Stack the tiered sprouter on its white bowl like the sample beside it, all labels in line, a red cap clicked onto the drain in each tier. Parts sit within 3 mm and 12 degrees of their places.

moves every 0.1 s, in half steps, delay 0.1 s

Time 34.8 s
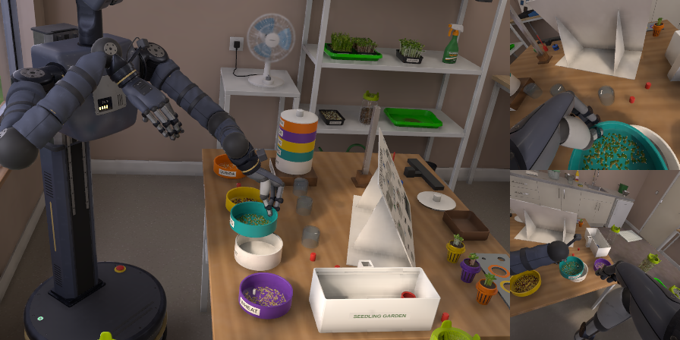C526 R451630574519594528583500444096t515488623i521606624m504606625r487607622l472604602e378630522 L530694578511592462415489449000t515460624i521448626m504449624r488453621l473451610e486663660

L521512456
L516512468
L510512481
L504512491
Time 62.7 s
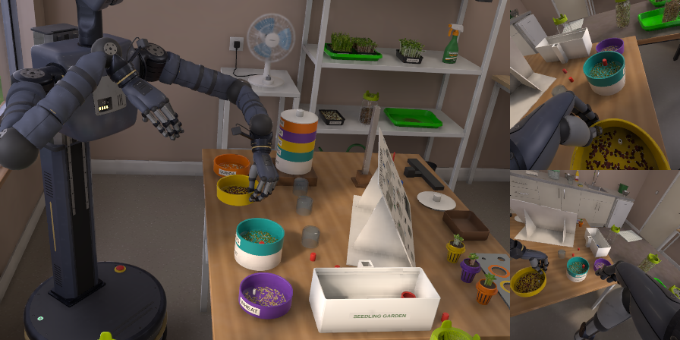C526 R451630574519594528583500444096t515488623i521606624m504606625r487607622l472604602e379630522 L514696606469594487439491579000t514457624i519446625m504447625r487451621l472449609e499650711

L501484477500462500500
L500482475500462500500
L501482474498464501500
L500482472498464501500
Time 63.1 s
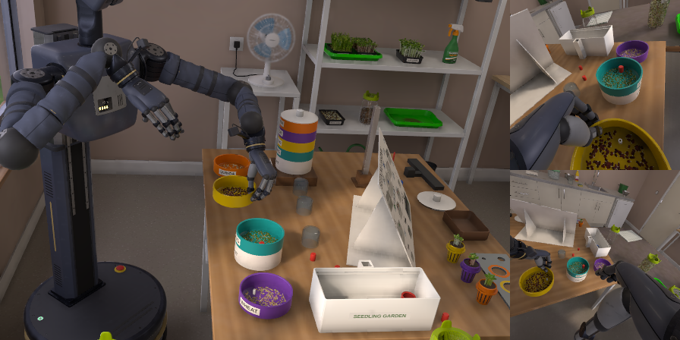C526 R451630574519594528583500444096t515488623i521606624m504606625r487607622l472604602e379630522 L515693600474594478419491559000t514457624i519446626m504447624r488452621l472449609e499651705

L500482472500462500500
L500482472500462500500
L500484472500464500500
L500486472500464500500e500498452
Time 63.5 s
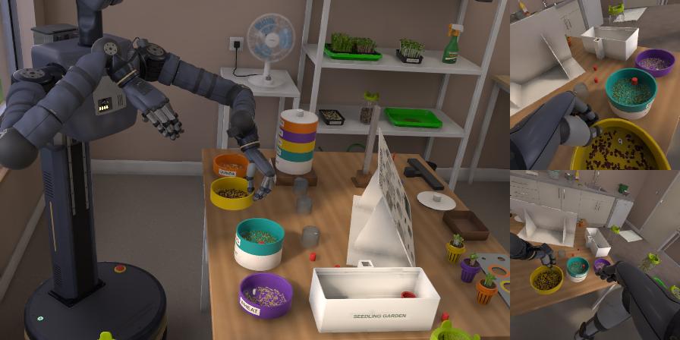C526 R451630574519594528583500444096t515488623i521606624m504606625r487607622l472604602e379630522 L515689594481594471406491534000t514457624i519446625m504447624r488452621l472449609e500652696

L502486471500464500500e499498450
L502486471500464500500e497498446
L499486470500462500500e495498443
L498486471500462500500r500501500e493496442
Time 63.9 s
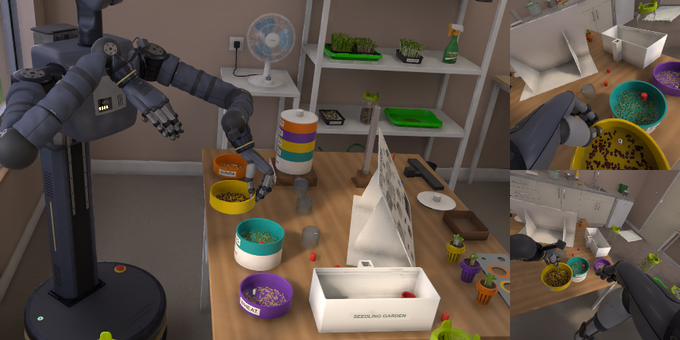C526 R451630574519594528583500444096t515488623i521606624m504606625r487607622l472604602e379630522 L516686588489594467401491508000t514457624i519446625m504447624r488452621l472449609e499651685

L499488473500464500500
L501490474500464500500
L501490474499464498500
L500492475499464498500
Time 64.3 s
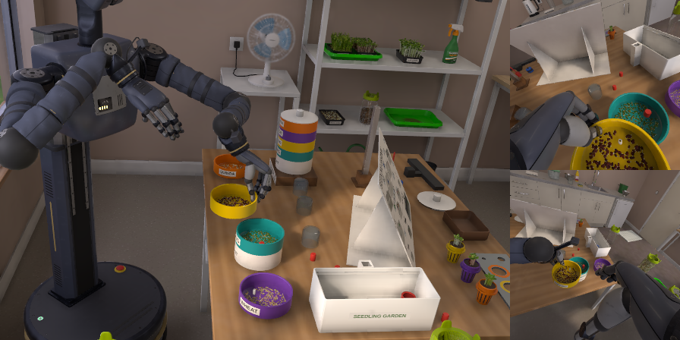C526 R451630574519594528583500444096t515488623i521606624m504606625r487607622l472604602e379630522 L516684582499594465402491480000t514457624i519446625m504447625r488451621l472449609e496651672

L500494475498464501500
L500496475498464501500
L500498479500462500500
L499500482499462498500e477490446
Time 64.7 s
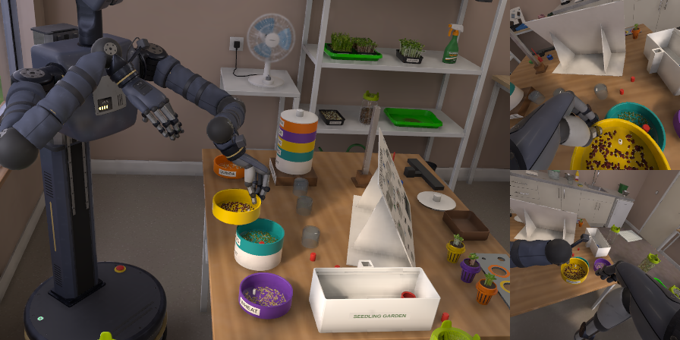C526 R451630574519594528583500444096t515488623i521606624m504606625r487607622l472604602e379630522 L517683576509593465411491455000t514457624i519446625m504447625r488451621l472449609e491650659

L498504488499464498500
L498508492500466500500
L498506497500478500500
hold
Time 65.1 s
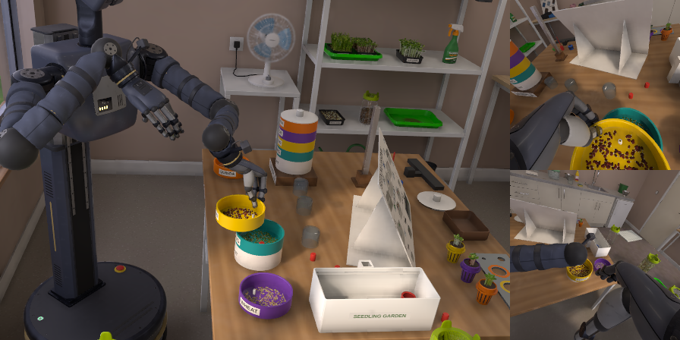C526 R451630574519594528583500444096t515488623i521606624m504606625r487607622l472604602e379630522 L517684574518593468426492433000t514457624i519446625m504447625r488451621l472449609e487649651

hold
hold
L524502498498500501500
L548504496498498501500
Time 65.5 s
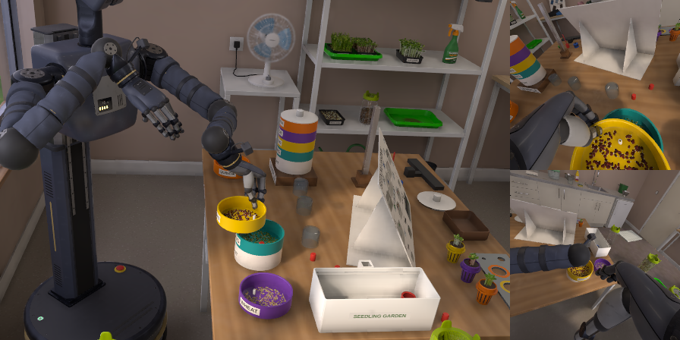C526 R451630574519594528583500444096t515488623i521606624m504606625r487607622l472604602e379630522 L517685574519593469427492432000t514457624i519446625m504447624r488451622l472449609e487649651

L555508496
L549512498498498501500
L536512498
L522512499t505468483i500521490m500507497
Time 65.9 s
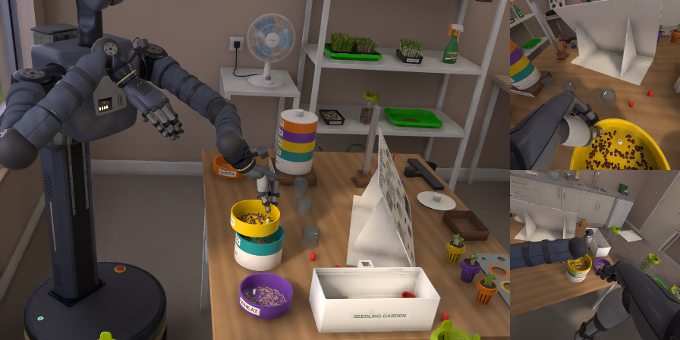C526 R451630574519594528583500444096t515488623i521606624m504606625r487607622l472604602e379630522 L529687573518593468428491431000t514457624i519446625m504447625r488451622l472449609e486648649

L509512500
L502512499
L500512500i497517493r500503498
L500512500
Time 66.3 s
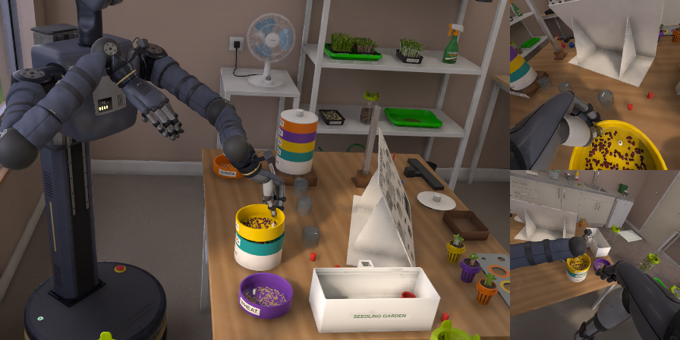C526 R451630574519594528583500444096t515488623i521606624m504606625r487607622l472604602e379630522 L531690573519593468428491431000t515457624i523447626m503447625r488450622l472449609e486649649

L500510500i499519491m501506497
L498506501i502524487r500501500
hold
Li500522489
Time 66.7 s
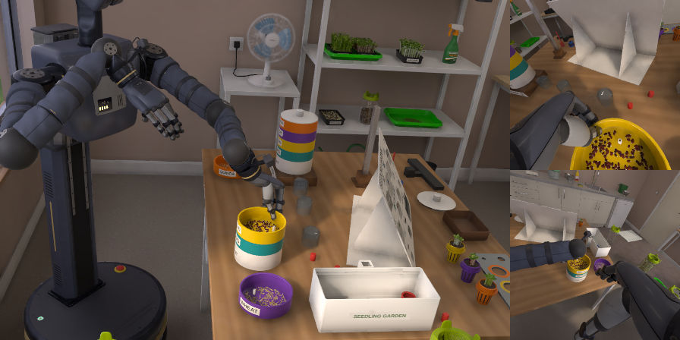C526 R451630574519594528583500444096t515488623i521606624m504606625r487607622l472604602e379630522 L530692573519593468428491431000t514457624i520446625m503447625r487451621l472449609e486650649

Li499519491
Li498518492
L500500500t502475489i498513495m501505498r500501500
Lt501491497i501506498m500502499
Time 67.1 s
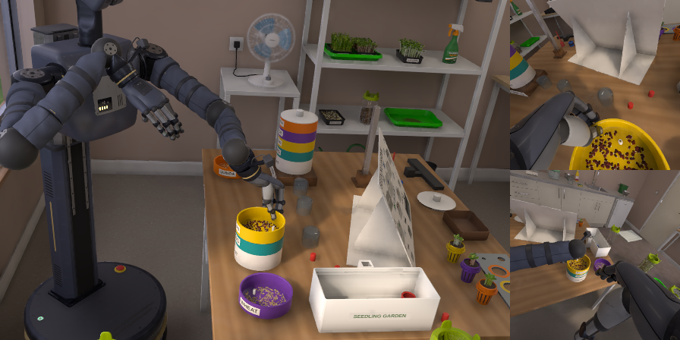C526 R451630574519594528583500444096t515488623i521606624m504606625r487607622l472604602e379630522 L530692573519593468428491431000t515457624i519445626m503447625r487451622l472449609e486650649

Lt501501500i503501500m500499500r500499500l500499500
Lt500502500i501499500m500498500r500497500l500497500
Lt500503500i501497500m500497500r500496500l500496500
Lt500503500i501496500m500496500r500495500l500495500
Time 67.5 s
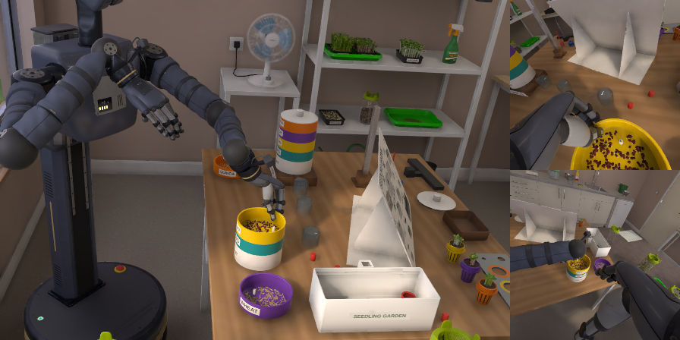C526 R451630574519594528583500444096t515488623i521606624m504606625r487607622l472604602e379630522 L530692573519593468428491431001t515460625i522444626m504445625r487449622l472447609e486650649

Lt500513499i500489499m500488500r500485500l500486500
Lt500516499i499487499m500487500l500484500
Lt500513500m500490501r501491499l500489500
Lr501492500l500492500
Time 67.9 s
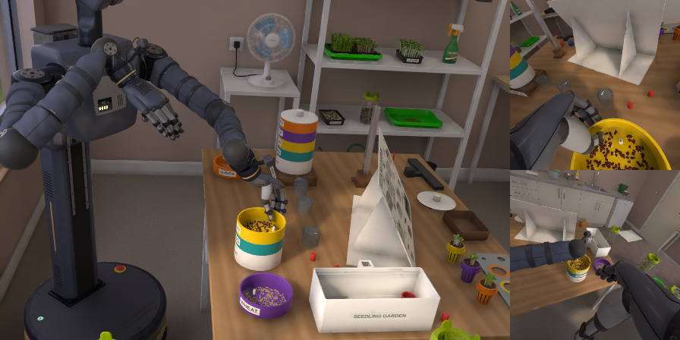C526 R451630574519594528583500444096t515488623i521606624m504606625r487607622l472604602e379630522 L530692573519593468428491431026t515473624i522432625m503432625r487435622l472432609e486650649

hold
Lm501499500
L500498500
L500488500
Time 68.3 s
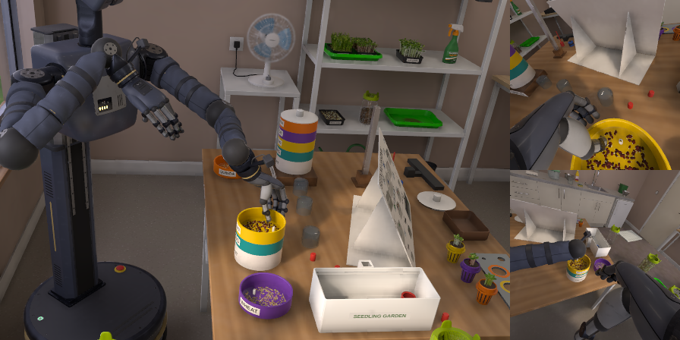C526 R451630574519594528583500444096t515488623i521606624m504606625r487607622l472604602e379630522 L530692573519593468428491431033t515477624i521429625m504429626r488429622l472427609e486650649

L500476500
L500462500e509476500
L499454503
L489452509502512499500
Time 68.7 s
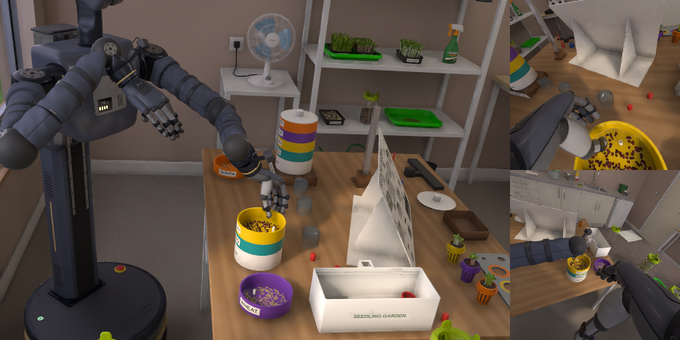C526 R451630574519594528583500444096t515488623i521606624m504606625r487607622l472604602e379630522 L531686573519593468428491431033t515477624i521429625m504429626r488429622l472426609e487645649

L476458518502526499500
L464470529501532502500
L452480536501534502500
L446486539501534502500
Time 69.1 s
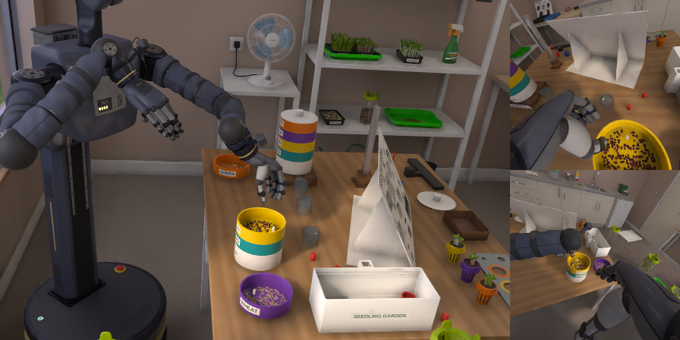C526 R451630574519594528583500444096t515488623i521606624m504606625r487607622l472604602e379630522 L524678577513593466417491446033t515477624i521429625m504429626r488429622l472426609e493647661

L442490539501534502500e524508562
L440492540501532502500
L441492542503532501500
L445492540503534501500
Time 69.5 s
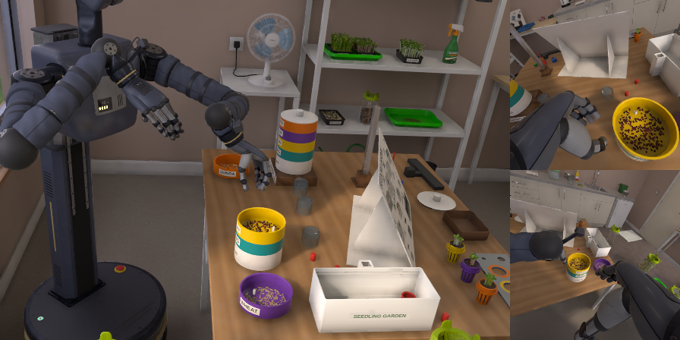C526 R451630574519594528583500444096t515488623i521606624m504606625r487607622l472604602e379630522 L511675586504593464406491468033t515477624i521429625m504429626r488429622l472426609e498649674

L449492536501534502500
L458492528501532502500
L470494519501530502500
L483496510500520500500
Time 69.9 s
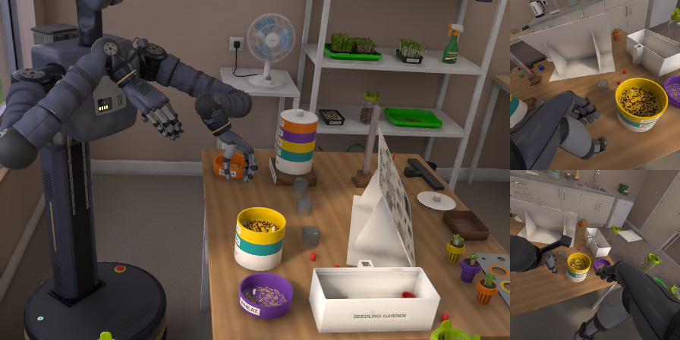C526 R451630574519594528583500444096t515488623i521606624m504606625r487607622l472604602e379630522 L501674593495594465401492491033t515477624i521429625m504429626r488429622l472426609e499650683

hold
hold
hold
hold
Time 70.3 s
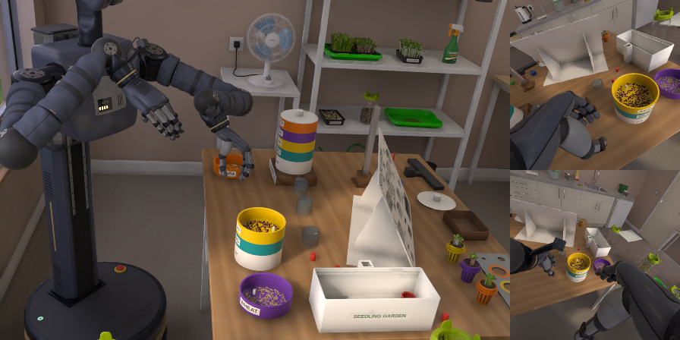C526 R451630574519594528583500444096t515488623i521606624m504606625r487607622l472604602e379630522 L500673594493594465400492497033t515477624i521429625m504429626r488429622l472426609e500650684

B500500499
B500500493
B500500480
B500500465
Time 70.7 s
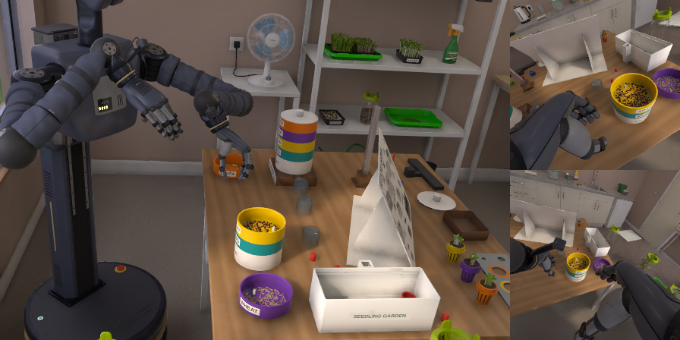C526 R449630572520594528581500442096t515488623i521606624m504606625r487607622l472604602e375630522 L498673591492594465400491500033t515477624i521429625m504429626r488429622l472426609e500650681

R495500496 B500500452
L496500497 B500500441
L496500497 B500500433
B500500428
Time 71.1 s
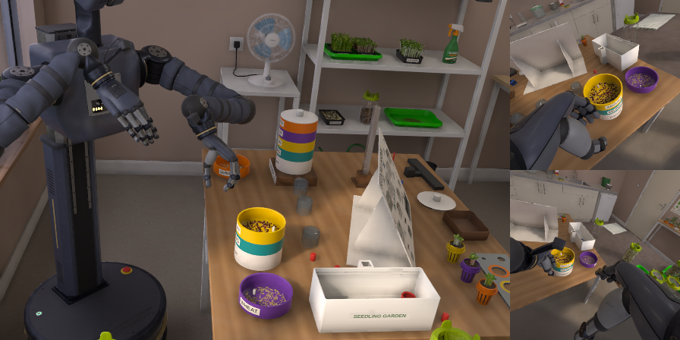C526 R433630561524594524570500429096t515488623i521606624m504606625r487607622l472604602e352630524 L485673571487594467402492516033t515477624i521429625m504429626r488429622l472426609e502650660

B500500426
B500500426
B500500430
B500500437
